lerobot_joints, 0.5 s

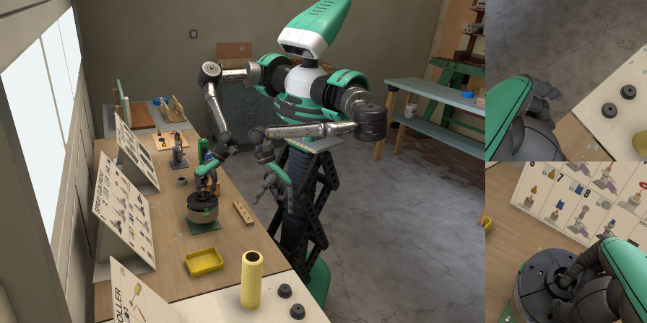R joints 96 19 -125 100 -139 57 -52, 501 2 134, 9 24 -97, 96 -27 3, 7, tips 15 31 125, 16 63 125, 6 43 74, -10 39 65, -21 38 58. L joints 96 54 -104 102 76 -105 -159, 461 327 243, 44 17 -88, 77 -57 28, 70, tips 15 11 123, 15 -105 124, 6 -44 74, -10 -40 66, -22 -39 60. Torso joints 411. Base. Camera 1074 958 832, -55 -71 -45, -80 60 3
{"right_j1.pos": 96.3, "right_j2.pos": 18.7, "right_j3.pos": -125.3, "right_j4.pos": 99.6, "right_j5.pos": -139.2, "right_j6.pos": 56.7, "right_j7.pos": -52.1, "right_grip.pos": 8, "right_thumb_x.pos": 15.0, "right_thumb_y.pos": 30.7, "right_thumb_z.pos": 124.5, "right_index_x.pos": 15.6, "right_index_y.pos": 63.0, "right_index_z.pos": 125.2, "right_middle_x.pos": 5.9, "right_middle_y.pos": 43.3, "right_middle_z.pos": 73.8, "right_ring_x.pos": -9.7, "right_ring_y.pos": 39.5, "right_ring_z.pos": 65.4, "right_little_x.pos": -21.3, "right_little_y.pos": 38.4, "right_little_z.pos": 58.5, "left_j1.pos": 95.8, "left_j2.pos": 53.6, "left_j3.pos": -104.4, "left_j4.pos": 101.6, "left_j5.pos": 76.5, "left_j6.pos": -105.2, "left_j7.pos": -158.8, "left_grip.pos": 73, "left_thumb_x.pos": 14.9, "left_thumb_y.pos": 10.8, "left_thumb_z.pos": 123.4, "left_index_x.pos": 15.3, "left_index_y.pos": -104.8, "left_index_z.pos": 123.9, "left_middle_x.pos": 6.5, "left_middle_y.pos": -43.8, "left_middle_z.pos": 74.1, "left_ring_x.pos": -9.8, "left_ring_y.pos": -40.3, "left_ring_z.pos": 65.8, "left_little_x.pos": -21.7, "left_little_y.pos": -39.1, "left_little_z.pos": 59.6, "t1.pos": 411.1, "forward.pos": 0.0, "left.pos": 0.0, "turn_left.pos": 0.0}

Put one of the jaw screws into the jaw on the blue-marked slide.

{"right_j1.pos": 98.9, "right_j2.pos": 21.7, "right_j3.pos": -124.0, "right_j4.pos": 103.1, "right_j5.pos": -137.9, "right_j6.pos": 58.2, "right_j7.pos": -51.4, "right_grip.pos": 7, "right_thumb_x.pos": 14.7, "right_thumb_y.pos": 30.7, "right_thumb_z.pos": 124.5, "right_index_x.pos": 15.5, "right_index_y.pos": 62.8, "right_index_z.pos": 125.1, "right_middle_x.pos": 5.8, "right_middle_y.pos": 43.5, "right_middle_z.pos": 73.8, "right_ring_x.pos": -9.7, "right_ring_y.pos": 40.5, "right_ring_z.pos": 65.8, "right_little_x.pos": -21.3, "right_little_y.pos": 39.3, "right_little_z.pos": 59.2, "left_j1.pos": 93.6, "left_j2.pos": 49.8, "left_j3.pos": -103.1, "left_j4.pos": 98.9, "left_j5.pos": 80.6, "left_j6.pos": -106.8, "left_j7.pos": -151.4, "left_grip.pos": 53, "left_thumb_x.pos": 14.9, "left_thumb_y.pos": -4.6, "left_thumb_z.pos": 123.4, "left_index_x.pos": 15.2, "left_index_y.pos": -93.9, "left_index_z.pos": 126.0, "left_middle_x.pos": 6.4, "left_middle_y.pos": -43.1, "left_middle_z.pos": 73.3, "left_ring_x.pos": -9.8, "left_ring_y.pos": -40.5, "left_ring_z.pos": 65.4, "left_little_x.pos": -21.6, "left_little_y.pos": -39.1, "left_little_z.pos": 59.6, "t1.pos": 411.2, "forward.pos": 0.0, "left.pos": 0.0, "turn_left.pos": 0.0}
